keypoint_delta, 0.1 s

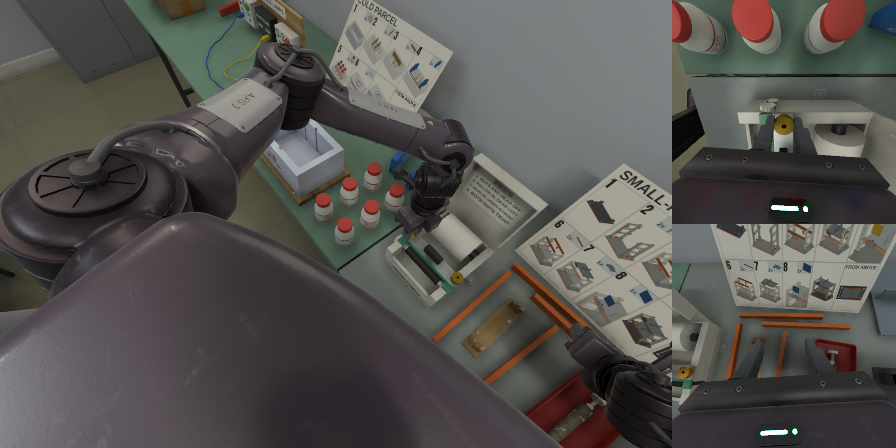R 455 570 76, 46 76 45, 70 0 -72, 59. L 190 673 356, 0 100 0, 85 0 52, 26. Base. Camera 767, 0 87 49, 100 0 0

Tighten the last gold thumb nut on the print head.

R500500500 L500500500482499478519499524 B500500500
